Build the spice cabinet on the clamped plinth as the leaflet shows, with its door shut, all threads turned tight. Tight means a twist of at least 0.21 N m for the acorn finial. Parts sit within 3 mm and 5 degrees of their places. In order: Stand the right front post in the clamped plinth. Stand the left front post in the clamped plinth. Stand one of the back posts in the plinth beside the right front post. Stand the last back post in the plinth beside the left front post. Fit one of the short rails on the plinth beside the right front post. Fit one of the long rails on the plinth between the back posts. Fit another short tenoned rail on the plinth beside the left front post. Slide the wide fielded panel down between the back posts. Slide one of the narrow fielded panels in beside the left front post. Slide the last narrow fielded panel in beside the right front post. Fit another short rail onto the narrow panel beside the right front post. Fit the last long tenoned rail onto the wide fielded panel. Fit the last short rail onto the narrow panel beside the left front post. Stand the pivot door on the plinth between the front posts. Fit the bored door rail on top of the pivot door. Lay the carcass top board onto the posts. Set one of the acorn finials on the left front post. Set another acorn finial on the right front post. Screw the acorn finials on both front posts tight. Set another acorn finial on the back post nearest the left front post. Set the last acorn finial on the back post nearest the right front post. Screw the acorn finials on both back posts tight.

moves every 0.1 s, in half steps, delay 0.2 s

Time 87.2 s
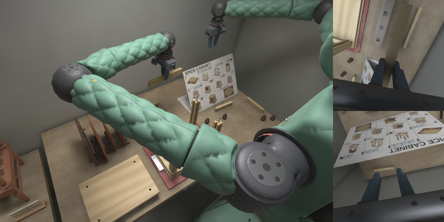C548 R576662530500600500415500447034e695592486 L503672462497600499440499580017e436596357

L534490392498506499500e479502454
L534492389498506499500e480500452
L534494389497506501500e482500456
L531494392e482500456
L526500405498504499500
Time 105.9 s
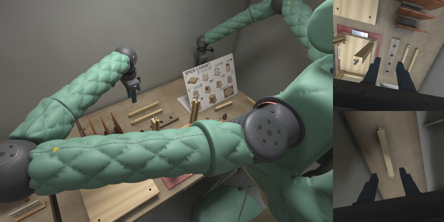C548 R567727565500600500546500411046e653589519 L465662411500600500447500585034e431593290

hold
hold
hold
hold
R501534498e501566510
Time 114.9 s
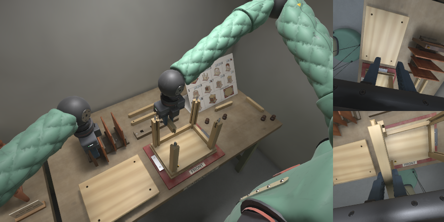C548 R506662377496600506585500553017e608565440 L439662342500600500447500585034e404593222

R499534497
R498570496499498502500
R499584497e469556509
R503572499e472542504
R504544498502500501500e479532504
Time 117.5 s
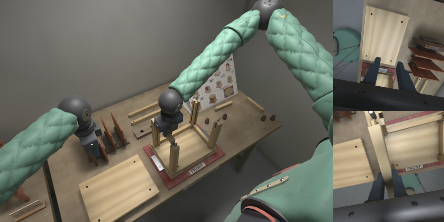C548 R505682377496600506585500553017e601577442 L439662343500600500447500585034e404593222

R502504501493500496500
R501506503493500496500
R501504503
R503500499498500499500
hold
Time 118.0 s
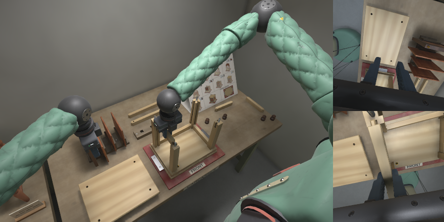C548 R505685377499600501585500553017e602581443 L439662343500600500447500585034e404593222

hold
hold
hold
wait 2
R503524499e488516500
R503552499e482536503
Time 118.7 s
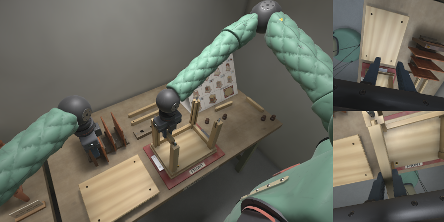C548 R505685377500600500585500553017e602581443 L439662343500600500447500585034e404593222

R503574499e476554504
R502582501499500502500e476558504
R503590499e474564500
R503586499e475564499
R504588498e475568499
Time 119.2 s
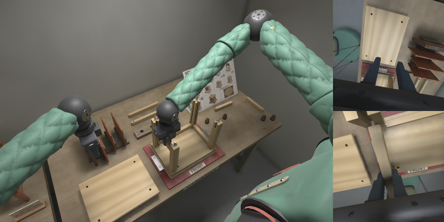C548 R505704377500600500585501553017e597592443 L439662343500600500447500585034e404593222

R503586499e474568496
R504588498e474566496 Le498494511
R503586499e477566495
R503560499
R504540498
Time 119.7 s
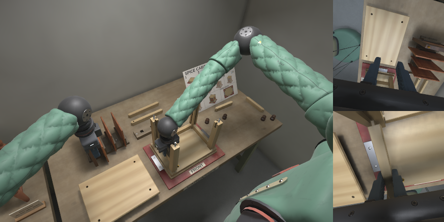C548 R505729377500600500585501553017e592608443 L439662343500600500447500585034e405592222

R504526498
R503522499
R503512499
hold
hold
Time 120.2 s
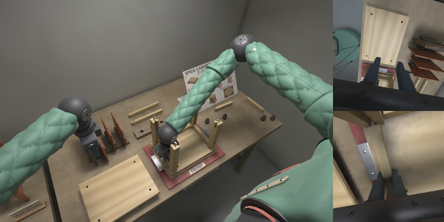C548 R505737377499600500585501553017e590614442 L439662343500600500447500585034e405592222

hold
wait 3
R503500499500500500517 L487514537500530500500
R503492499 L470532575500562500500
R503452499 L463542595500574500500
R502408501e510440504 L462540592502574501500
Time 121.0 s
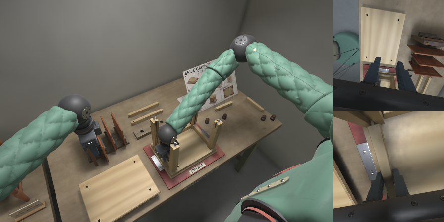C548 R505737377499600500585500553032e591615442 L437664348501600500461500592034e404592225

R503386499 L464536588502574501500e493496599
R503382495 L465536587502574501500e496496601
R502380497 L463538590502576501500
R503386499 L462538589502574501500
R502384501e521438496 L462540592502574501500e503518605
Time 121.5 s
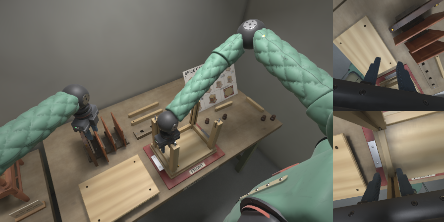C548 R505709377499600500585501553034e596595443 L425677375501600499535500594034e402590254

R506386501500502500512e524436496 L463542590502572501500e507520603
R520396510e538444500 L468548579502564501500e509528592
R540412522e560458506 L474552561503554502500e510534579
R565454540e580484514 L487532532503530502500
R584496554e593510520 L498508511502510501500
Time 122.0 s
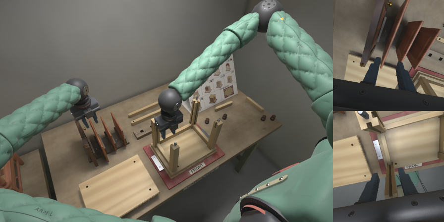C548 R508683379499600500585501553046e603580443 L416689395501600499580500560034e403594273

R593520559e602522521
R595526563e603526516
R592526561e603526512
R591524563e606524507
R590526560e602526502
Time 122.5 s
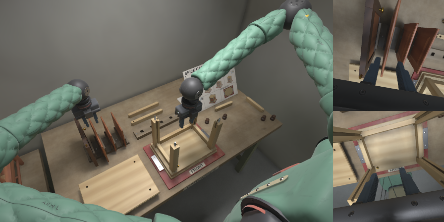C548 R530684394499600500585501553046e631579447 L415691398500600500585500553034e403596277

R592524561501498498500e601524496
R593524562e606528492
R593524562e604528487
R593524562e605526482
R592524561e605544478
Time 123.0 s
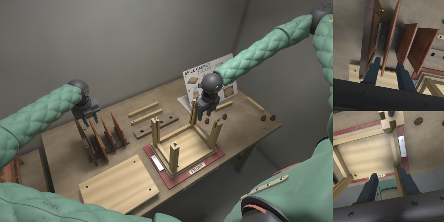C548 R557692412499600500585501553046e668586446 L414692398500600500585500553034e403596277

R593526559e608560473
R590526560
R592526561
R592524561e596550458
R590524560
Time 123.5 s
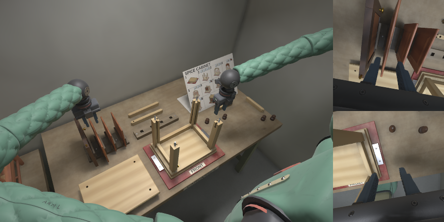C548 R581700429499600500585501553046e699597436 L415691398500600500585500553034e403596277

R592526561
R590524560
R588524559
R590524560
R590524560
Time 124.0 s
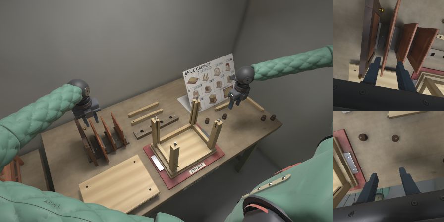C548 R605707446499600500585501553046e722606423 L415691398500600500585500553034e403596278

R588522559
R588522559
R590522560
R588522559
R590524560
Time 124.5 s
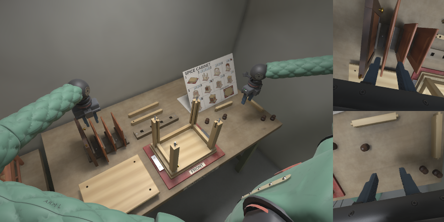C548 R630714463499600500585501553046e735611410 L415691398500600500585500553034e403596278

R586524558
R589522562
R588524559501500498500
R576534549
R560540539
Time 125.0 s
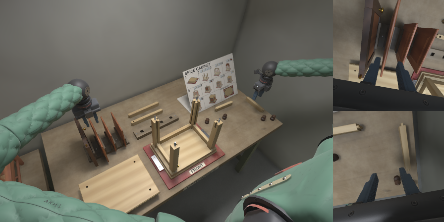C548 R654722480500600500585501553046e742613404 L415691398500600500585500553034e403596278

R535526524
hold
R499496497
hold
hold
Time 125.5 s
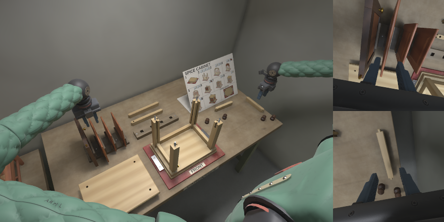C548 R662728486500600500585500553046e741614404 L415691399500600500585500553034e403596278

hold
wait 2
R498496496
R496494495 L497498493
R496494495 L495500492
hold
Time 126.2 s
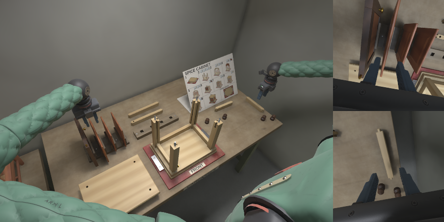C548 R662728485500600500585500553046e741614404 L415691399500600500585500553034e403596277

L499498497
hold
hold
L499518497
L499548497
L498570496
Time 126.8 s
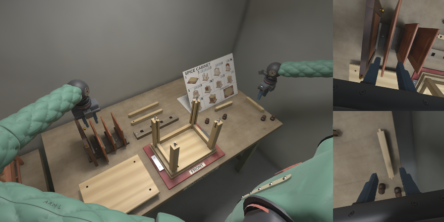C548 R662728485500600500585500553046e741614404 L414692398500600500585500553034e403597278

L497576498e504536531
Re487494513 L499574497e508534533
R499496497 L500564496e505534529
L499552497e505530529
L499542497
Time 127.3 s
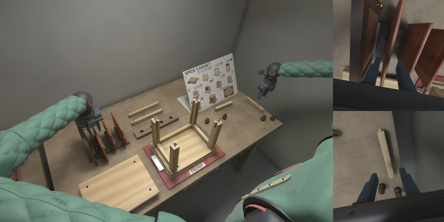C548 R662728485500600500585500553046e741614404 L414709398500600500585500553034e403604281

L499524497
L500512496
hold
L499498497500500500466
hold
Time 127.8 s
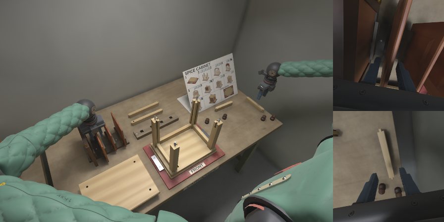C548 R662728485500600500585500553046e741613405 L414719398500600500585500553034e404608284

L499498497
hold
hold
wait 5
L499450497
L502402497e499464490
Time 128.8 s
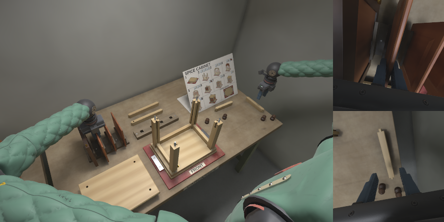C548 R662728485500600500585500553046e741613405 L414719398500600500585500553012e404608284

L511376490502496501500e499448483
L524382480500490500500e499450478
L543396465500482500500e498462473
L557408453500474500500e498466466
L564416446500472500500e499468464
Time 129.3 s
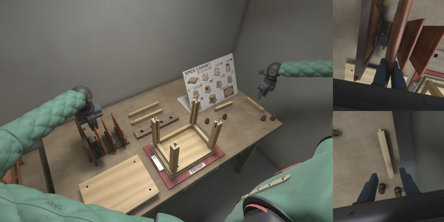C548 R662728485500600500585500553046e741614404 L418695395500600500582500557012e403598277

L567420445500472500500e500468465
L566420447500470500500e501470468
L569418446501470498500e502474471
L567420445501470498500e503470472
L568420443500470500500
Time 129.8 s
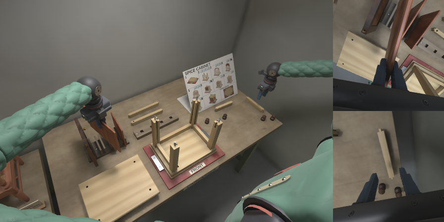C548 R662728485500600500585500553046e741614405 L437671380499600500562500579012e402587261

L568420448500470500500
L570420451500470500500
L579420459499466497500e509464501
L585422473501464498500e512456519
L591432497500462500500e515450552
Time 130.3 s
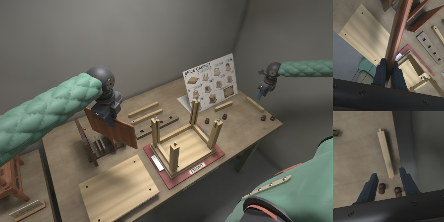C548 R662728485500600500585500553046e741614405 L456651367500600500536500593012e404579253

L593444520500462500500e520446578
L595458544500462500500e526446603
L592470561500464500500e531450618
L584484573500466500500e536458625
L580492580501468498500e542466627
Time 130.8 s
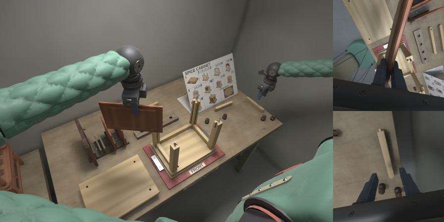C548 R662728485500600500585500553046e741614405 L478639373499600500505500600012e408568266

L574496581503470499500e547472623
L573494580502472501500e552476621
L573494583502472501500e558480620
L575496584500470500500e563484619
L575496584500470500500e568486615
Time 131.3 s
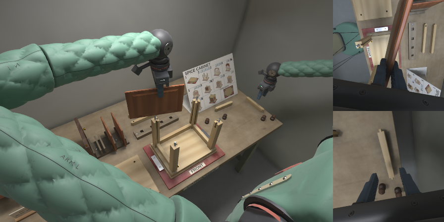C548 R662728485500600500585500553046e741613405 L499638395500600499476500597012e419558297

L570500581502472501500e566492606
L564520568503472499500e561504596
L555544548503474499500e550516583
L529566522500484500500e529534563
L509576505e514542546
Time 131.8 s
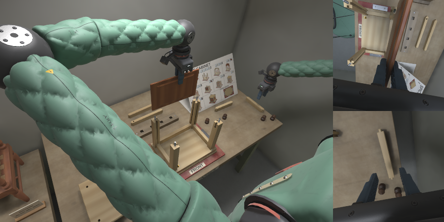C548 R662728485500600500585500553046e741613405 L520643418500600500449500586012e437554326

L498550496
hold
hold
hold
hold
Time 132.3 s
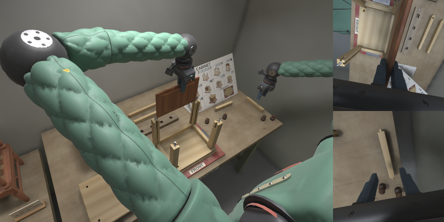C548 R661727485500600500585500553046e741614404 L521654419500600500447500585012e438559331

hold
hold
hold
hold
hold
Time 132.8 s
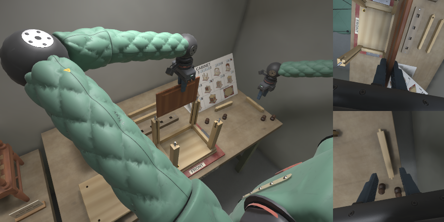C548 R662728485500600500585500553046e741614404 L521654419500600499447500585012e438559331

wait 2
L499498497
L498502496502500501500
L498506496
L499506494
L500506496
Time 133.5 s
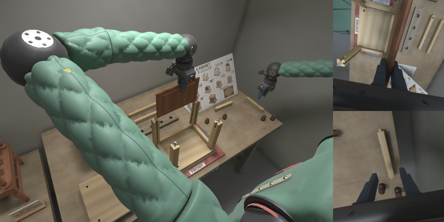C548 R662728485500600500585500553046e741614404 L521655419500600500447500585012e438560331

L499504497
L499504497
L499506497
hold
L498500496
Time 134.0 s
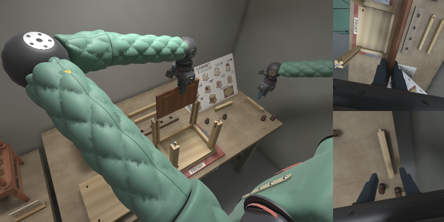C548 R662728485500600500585500553046e741614404 L521658419500600500447500585012e438561332

hold
hold
L500494496
hold
hold
hold
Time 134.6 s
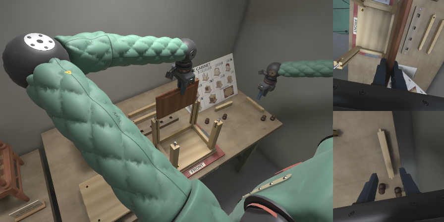C548 R662728485500600500585500553046e741614404 L521658419500600500447500585012e438561332

L499518497
L498542496e508528526
L498562496e507538530
L499570497500498500500e510544534
L500578496e510548534
L499576497e511550535
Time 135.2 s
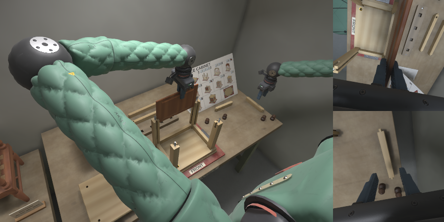C548 R662728485500600500585500553046e741613405 L521669419500600500447500585012e438567336

L500574496e510554534
L500574496e509552531
L498570496e510550530
L497564498e511546528
L499546497e510536522
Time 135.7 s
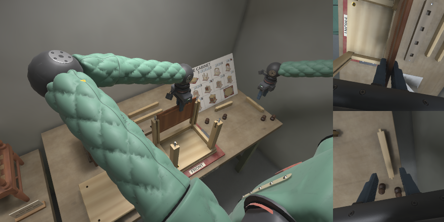C548 R662728485500600500585500553046e741613404 L521691419500600500446500584012e439579341

L500526496e510528518
L500520496e508522514
L500518496
L499508497
hold
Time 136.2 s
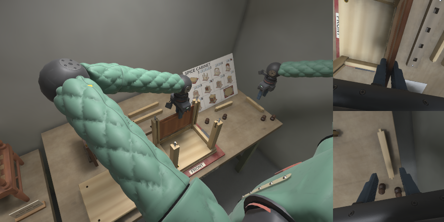C548 R662728485500600500585500553046e741614404 L521702419500600500446500584012e440584344

hold
hold
hold
hold
hold
L499496497
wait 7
L499496497500500500518
hold
hold
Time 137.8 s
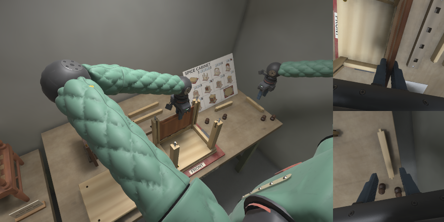C548 R662728485500600500585500553046e741614404 L521703419500600500446500584012e440584344

hold
L499488497
L499450497
L493412496500498500506e496460483
L470404496500484500500e487452468
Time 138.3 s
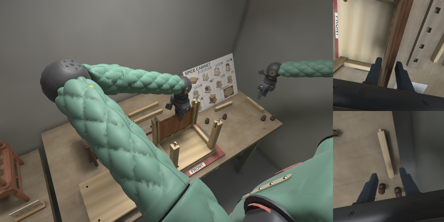C548 R662728485500600500585500553046e741614404 L521702419500600500446500584030e440584344

L442418495500470500500e477466460
L414444494500456500500e467480451
L399466496500448500500e465486450
L389478497500442500500e465494450
L390482496500442500500e469500455
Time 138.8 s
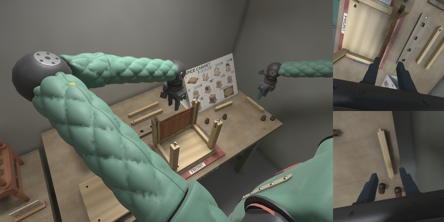C548 R662727485500600500585500553046e741614404 L511682418500600500431500572036e433572332

L391488494500442500500e471504459
L392492497500442500500e475506464
L390500496500442500500e478510467
L390504496500444500500e480512471
L390510496500442500500e478526475
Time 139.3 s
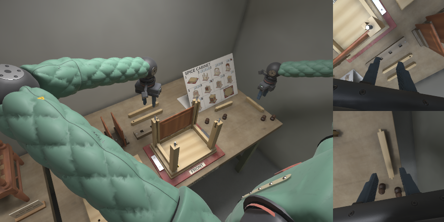C548 R662728485500600500585500553046e741614404 L478678418500600500402500520036e422570314

L390518496501442503500e469556474
L393528495501442503500
L399536496500444500500
L415546497500452500500
L432550496502462501500e486564501
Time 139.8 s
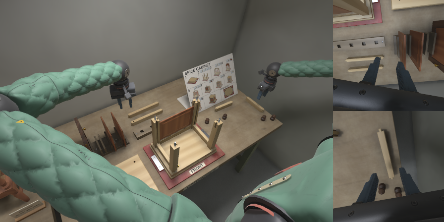C548 R662728485500600500585500553046e741614404 L451682417500600500404500472036e415578305

L463532496502480501500e489556503
hold
hold
hold
L499498497500500500500
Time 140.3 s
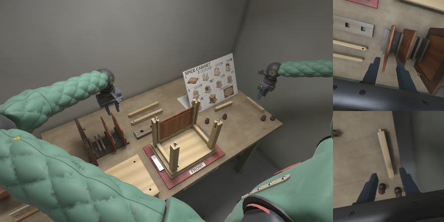C548 R662728485500600500585500553046e741614404 L437692417500600500415500447036e412587302

L499498497
hold
hold
hold
hold
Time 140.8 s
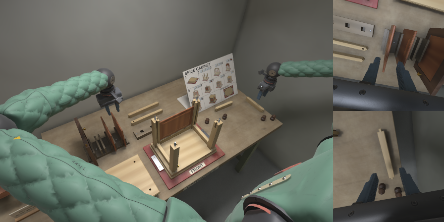C548 R662728485500600500585500553046e741614404 L437692417500600500415500447036e412587302

hold
L501496498
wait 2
L499504497
L499530497
L499560497
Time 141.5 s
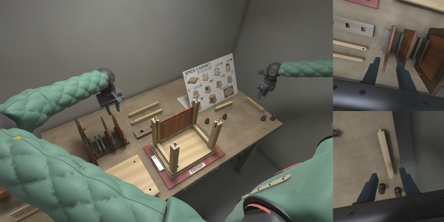C548 R662728485500600500585500553046e741614404 L437692418500600500415500447036e412587302

L498574496e508542533
L497576498
L498568499
L501562498
L499546497
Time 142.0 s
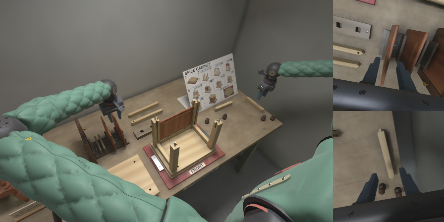C548 R662728485500600500585500553046e741614404 L437711418500600500415500447036e412597307

L500536496e509528524
L499518497e510512522
Le507512519
L499498497
L499498497500500500464
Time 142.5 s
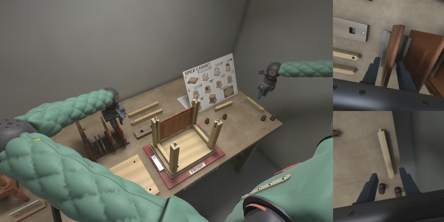C548 R662728485500600500585500553046e741614404 L437719418500600500415500447036e413601309

hold
L499496497
hold
hold
hold
